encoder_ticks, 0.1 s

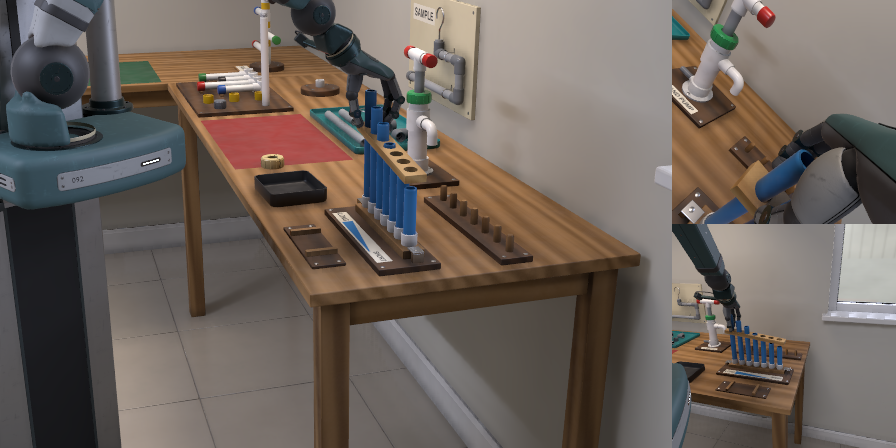R joints -69 23 113 3 3, 251 532 1001, -1 6 -100, 40 91 6, 37, tips 15 21 124, 24 73 125, 6 73 125. Torso joints 652. Base. Camera 1358 -743 1408, -64 68 -34, 73 69 0
1268,2311,3336,2087,2081,37,15,21,124,24,73,125,6,73,125,652,0,0,2048

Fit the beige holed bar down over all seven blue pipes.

1260,2301,3357,2042,1992,30,15,25,124,24,69,125,6,68,125,652,0,0,2048
